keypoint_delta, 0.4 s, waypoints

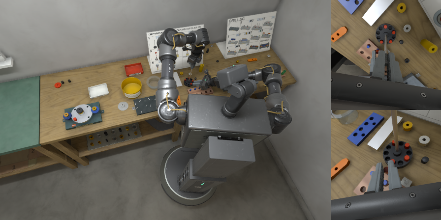R 275 1172 871, -67 64 37, 48 0 88, 10. L 240 1047 926, 0 100 0, 65 0 76, 7. Base. Camera 1244, 4 88 48, 100 -4 0

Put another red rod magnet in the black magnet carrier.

R484501509502499503498499495 L500499499496501496504501506 B500500500
